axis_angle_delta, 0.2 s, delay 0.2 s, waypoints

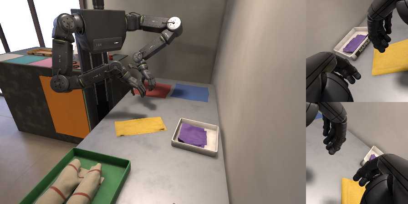R 387 18 946, 1 16 -99, 82 56 10, 46, tips 13 10 105, 18 68 105, 3 68 105, -11 69 102, -23 70 92. L 358 108 946, 10 -13 -99, -99 -4 -10, 46, tips 12 -10 104, 17 -68 105, 4 -69 105, -11 -69 102, -23 -71 92. Base. Camera 1092 -549 1383, -63 61 -48, 69 73 3

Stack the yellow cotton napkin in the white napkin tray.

right position: 0.0 0.3 0.0; rotation: -0.49 0.26 -0.83 0.2; gripper: 4.6; thumb: 0.0 0.1 0.0; index: 0.0 0.0 0.0; middle: 0.0 0.0 0.0
left position: 0.0 0.1 0.1; rotation: -0.92 0.39 -0.08 0.4; thumb: 0.0 0.0 0.0; index: 0.0 0.0 0.0; ring: 0.0 0.0 0.0; little: 0.0 0.1 0.0
base: 0.5 -2.0 2.0
